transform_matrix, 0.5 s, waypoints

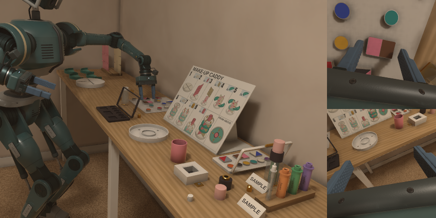R 386 -404 225, 83 44 -35, 47 -88 -1, 110. L 503 304 39, 22 -21 -95, -69 -72 0, 64. Base. Camera 1028 -1266 509, -25 92 -31, 96 28 7
right matrix: 0.310 0.470 0.826 0.386 0.155 -0.883 0.444 -0.404 0.938 -0.010 -0.347 0.225; gripper: 0.110
left matrix: 0.687 -0.693 0.220 0.503 -0.660 -0.721 -0.211 0.304 0.305 0.000 -0.952 0.039; gripper: 0.064
base: 0.000 0.000 0.000

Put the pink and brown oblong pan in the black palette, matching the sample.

right matrix: 0.310 0.470 0.827 0.385 0.155 -0.883 0.444 -0.404 0.938 -0.009 -0.346 0.225
left matrix: 0.686 -0.693 0.222 0.505 -0.660 -0.721 -0.211 0.302 0.306 -0.001 -0.952 0.023
